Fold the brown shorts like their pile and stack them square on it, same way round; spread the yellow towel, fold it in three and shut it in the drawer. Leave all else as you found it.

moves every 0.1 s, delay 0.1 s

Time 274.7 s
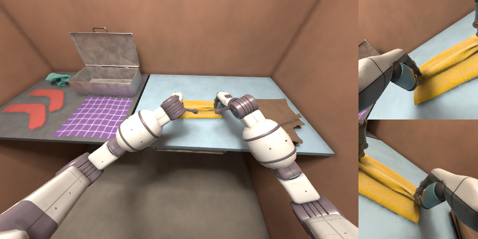C549 R560636386499595531497469595000t521553652i530568654m506565653e617636253 L499636386500595531500531405002t524451652i530428655m506430654e404630289 E503549

R500500499497499500500t500492501i499505500m500509501 L499499499497500500500t497511501i500496500m500494501
R500500499497499500500t500498500m500503500 L500500499t499503500i500498500m500498500
R500500499498500500500t500496500i500507500m500503500 L500499499498500500500t501503500i500495500m500496500
R500500499498500500500t500498500i500505500m499500500 L500500498497500500500t501499500i500499500m500499500
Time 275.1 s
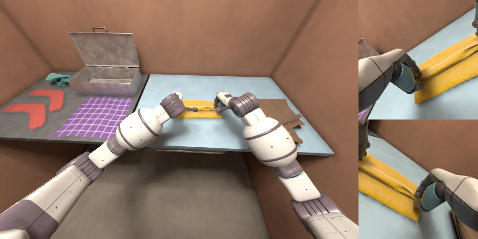C549 R560636385499596527496473596010t521544653i529574654m506574655e617635255 L499636385500596527500527404017t521462653i530424654m506424654e404629290 E503549

R500500499497500500500t500495500i500507500m500503500 L500499498497500500500t501503500i500496500m500496500
R500500499497500500500t500493500i500508500m500506500 L500500498497500500500t500505500i500495500m500495500
R500500497497500500500t500492500i500506500m500507500 L500500497497500500500
R500500494496500500500i500502500 L500501495497500500500
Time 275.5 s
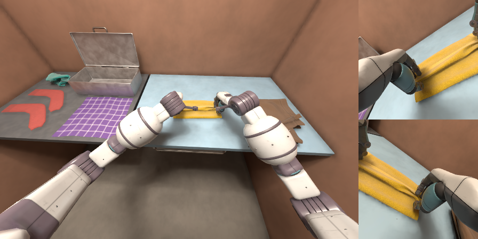C549 R560636384499597523496477597024t521536653i529582654m506580655e617634256 L499636384500597523500523403027t521466653i530419654m506418654e405629291 E503549

R500500491495500500500 L500500492495500500500e500497503
R500500489493500499500 L500500489493500500500e501496504
R500500487491500499500 L500499487491500500500
R500500485490500500500 L500501484490500500500
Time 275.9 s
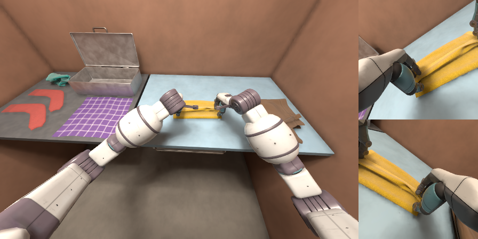C549 R560636381500599516496484599028t521534653i529582654m506582655e618633257 L499636380500599516500516401028t521466653i530418654m506418655e405628292 E503549

R500501483491500500500 L500500483491500500500
R500500482493500500500i501500500 L501500482493500500500
R499499482495500500500 L501499482495500500500
R500499482496500499500 L500499482496500500500
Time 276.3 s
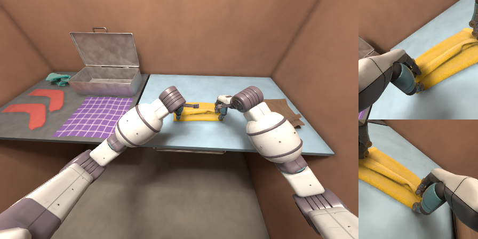C549 R560636373499600505496495600028t521534653i530583654m506582655e619631258 L499636373500600505500505400029t521466653i530418654m506417655e406629292 E503549

R500498482496500499500 L500498483497500500500
R501498483497500500500i500499500 L499497484497500500500
R501496485 L500496485e496499499
R501494485500500500500 L499494485500501500500e495499499
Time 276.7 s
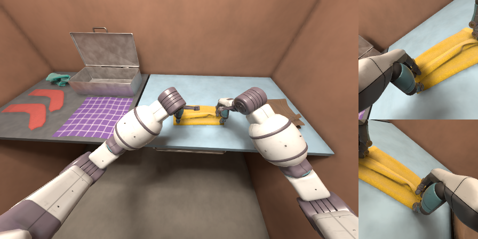C549 R560635365500600501496499600028t521534653i530582654m506582655e621631256 L499635365501600501500501400029t521466653i530418654m506417655e406630290 E503549

R501491485501500500500e509497492 L499491486502501501500e495499498
R501490485501500500500e510496492 L499489486
R502486487502500500500 L499487487501501500500
R502486488 L498487488501501500500
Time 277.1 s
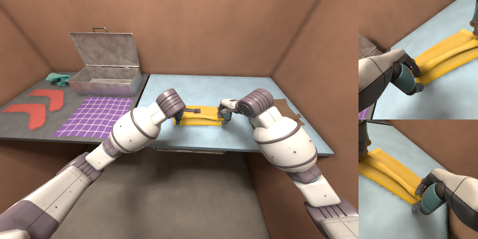C549 R561631359500600503496497600028t521534653i530582654m506582655e625630252 L499631360500600503499503400029t521466653i530418654m506417655e404629290 E503549

R501485489501500500500 L498485490501501500500
R501487491501500500500 L498486492501501500500
R502490493 L498489494
R501492496 L499492496
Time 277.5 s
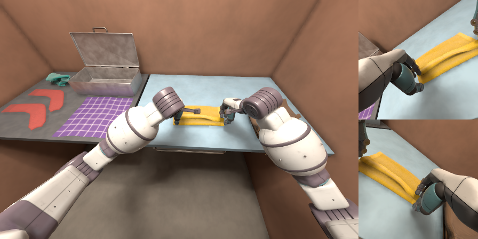C549 R561625355500600505496495600028t521534653i530582654m506582655e627629250 L498625356500600505497505400029t521466653i530418654m506417655e403629290 E503549

R500496498500500500500
R500499500 L500499500
hold
hold
R499500504t500498500i499502500m500502500
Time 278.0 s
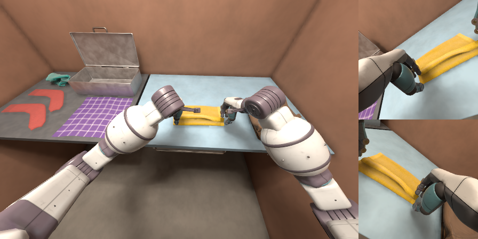C549 R562624354500600505496495600028t521534653i530582654m506582655e628628251 L498624355500600505497505400029t521466653i530418654m506417655e403628290 E503549

R498501508499501500500
R497502513498502500500t501495500i500505500m500505500
R497503515497503500500t501499500i500502500m500501500
R498505513497503500500t500496500i500504500m500504500
